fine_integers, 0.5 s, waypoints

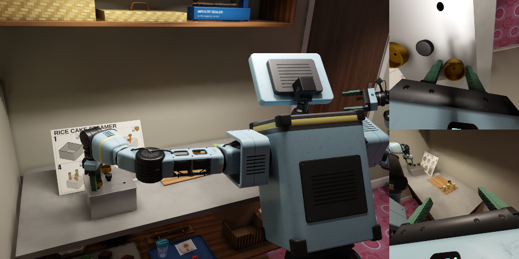R 278 -347 1236, 59 77 -25, 80 -50 34, 110. L 308 772 934, -1 0 -100, -96 28 1, 55. Base. Camera -856 716 1642, 89 -27 -38, -28 -96 4
27760,-34706,123601,-18045,-13426,-16768,11000,30757,77218,93367,18727,-25104,-128,5530,0,0,0

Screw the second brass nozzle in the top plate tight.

27761,-34703,123601,-18045,-13425,-16768,11000,30754,77210,93347,28948,-12163,-206,5529,-3,-7,-1
